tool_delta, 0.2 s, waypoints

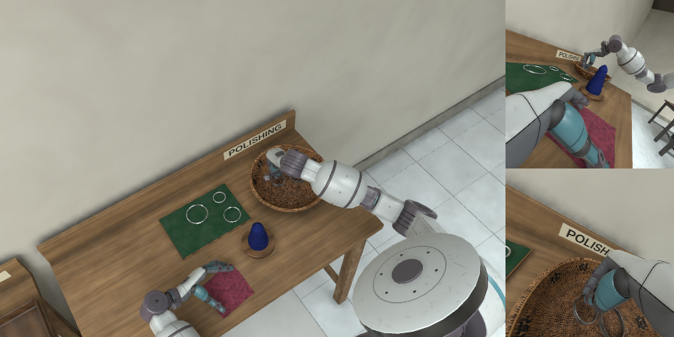R 33 1566 1069, -2 100 3, -32 -4 95, 0, tips 21 50 152, 30 64 154, 6 64 154. L -152 1599 620, 84 54 -8, -15 10 -98, 119, tips 24 14 152, 30 -130 154, 8 -130 154. Base. Camera 1619, -3 82 57, 100 4 0

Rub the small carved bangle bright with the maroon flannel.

R505490461500500500500t505533484i498477489m501490495 L498500503500500500500t497499500i500500500m497499500 B500500500
